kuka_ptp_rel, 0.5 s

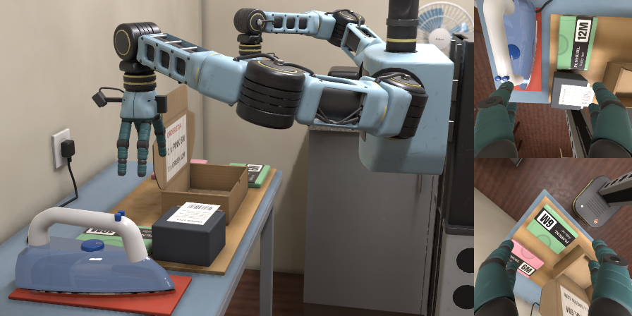R joints 134 68 -120 114 -72 94 90, 418 -299 214, 0 0 -100, -67 74 0, 112, tips 19 -66 131, 19 66 131, -19 66 131, -19 -66 131. L joints 105 47 -91 82 -81 101 -54, 533 267 218, 0 0 -100, 0 -100 0, 112, tips 19 66 131, 19 -66 131, -19 -66 131, -19 66 131. Torso joints 690. Base. Camera 157 1385 561, 17 -95 -28, -98 -17 0

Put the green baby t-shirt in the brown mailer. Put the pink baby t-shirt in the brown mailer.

R: PTP_REL {A1 0.39, A2 0.25, A3 0.17, A4 0.79, A5 0.07, A6 0.24, A7 0.62}
L: PTP_REL {A1 0.16, A2 0.81, A3 0.12, A4 1.00, A5 0.08, A6 0.03, A7 0.22}
SET_base({forward 54.8, left -38.5, turn_left -1.96})
